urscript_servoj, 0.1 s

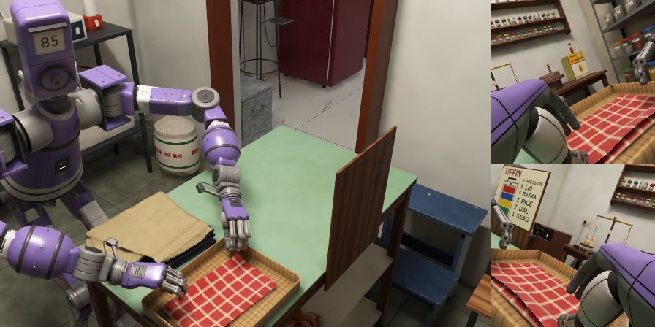R joints 118 42 -112 87 145 9 -38, 671 -79 863, 34 47 -81, 79 33 52, 28, tips 15 25 124, 21 68 125, 4 68 125, -12 68 122. L joints 116 48 -109 86 112 4 -8, 672 123 862, 34 -47 -81, -79 33 -52, 29, tips 15 -25 124, 21 -69 125, 4 -69 126, -12 -69 122. Torso joints 350. Base. Camera 1359 -581 1766, -56 63 -54, 75 66 -2
servoj([2.0634, 0.7404, -1.9611, 1.5196, 2.5367, 0.1571, -0.6609]) # right
rq_move(180) # right
set_thumb([0.015, 0.025, 0.124]) # right
set_index([0.021, 0.068, 0.125]) # right
set_middle([0.004, 0.068, 0.125]) # right
set_ring([-0.012, 0.068, 0.122]) # right
servoj([2.0214, 0.8338, -1.8984, 1.4962, 1.9572, 0.0728, -0.1442]) # left
rq_move(179) # left
set_thumb([0.015, -0.025, 0.124]) # left
set_index([0.021, -0.069, 0.125]) # left
set_middle([0.004, -0.069, 0.126]) # left
set_ring([-0.012, -0.069, 0.122]) # left
set_torso([0.350])
set_base([0.000, 0.000, 0.0000])

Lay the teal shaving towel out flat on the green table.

servoj([2.1774, 0.7547, -2.0615, 1.5874, 2.5617, 0.1841, -0.6164]) # right
set_ring([-0.012, 0.069, 0.122]) # right
servoj([2.1607, 0.8465, -2.0371, 1.5607, 2.0556, 0.1052, -0.1613]) # left
set_torso([0.348])
set_base([0.000, 0.000, 0.0001])
